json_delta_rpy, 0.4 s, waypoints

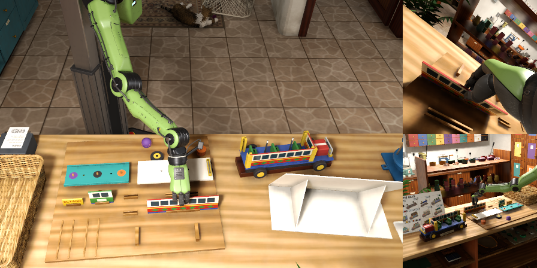R 553 -619 75, 2 -5 -100, 39 -92 6, 2, tips 15 37 125, 24 53 126, 7 54 126, -10 40 66. Base. Camera 791 -1332 1172, -18 68 -72, 95 30 4

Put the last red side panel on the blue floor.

{"arm": {"position": {"x": -0.5, "y": 0.0, "z": 2.1}, "rotation": {"roll": 0.1, "pitch": 0.0, "yaw": 0.1}, "grip": 0.00, "thumb": {"thumb_x": 1.0, "thumb_y": 13.0, "thumb_z": -5.0}, "index": {"index_x": -2.0, "index_y": -7.0, "index_z": -3.0}, "middle": {"middle_x": -0.6, "middle_y": -5.0, "middle_z": -2.5}, "ring": {"ring_x": 0.0, "ring_y": 0.0, "ring_z": -4.6}}}
